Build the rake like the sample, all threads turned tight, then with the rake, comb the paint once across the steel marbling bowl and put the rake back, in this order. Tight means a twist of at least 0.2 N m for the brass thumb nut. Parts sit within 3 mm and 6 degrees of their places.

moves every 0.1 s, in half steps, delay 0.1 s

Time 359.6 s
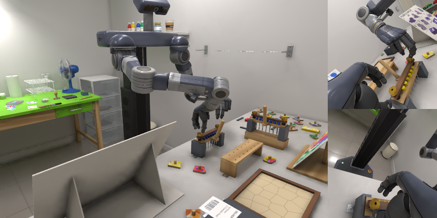C518 R538599475500600500464500593036t515521624i524572625m506572625r490540566l479539560e477539454 L568596508491592461494539592035t515478624i523428625m506428625r490460566l479461560e546593616

L494498493514468504500
L496498494514468502500
L496500494514466502500
L496500494514466504500
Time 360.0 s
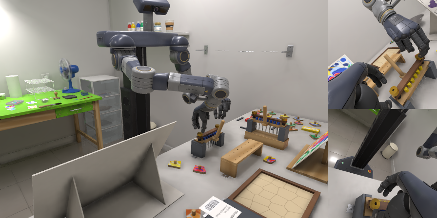C518 R538599475500600500464500593036t515521624i524572625m506572625r490540566l479539560e477539454 L567596506498596470468527591035t515478624i523428625m506428625r490460566l479461560e544595609

L496498494514466504500
L496498494514466504500
L496498494514468504500
L496500494514468504500
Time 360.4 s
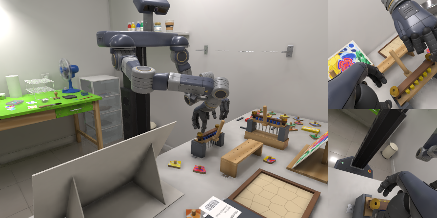C518 R538599475500600500464500593036t515521624i524572625m506572625r490540566l479539560e477539454 L567596505500598479448518583035t515478624i523428625m506428625r490460566l479461560e549594601

L497500492514466502500
L497498492514466502500
L495498491512468503500
L496500494512468503500
